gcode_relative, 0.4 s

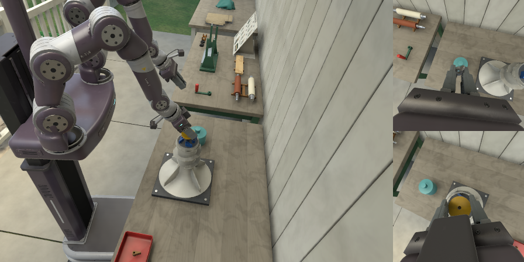R 462 -15 308, 53 23 -82, 39 -92 0, 52. L 421 242 361, 61 9 -79, -3 -99 -14, 17. Base. Camera 424 -764 988, 6 74 -67, 100 -1 8

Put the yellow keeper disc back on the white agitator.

T1 G91 G1 X0.3 Y-0.2 Z-9.8 A0.0 B0.0 C0.0 S42.9
T2 G91 G1 X0.0 Y0.0 Z0.0 A0.0 B0.0 C0.0 S0.0
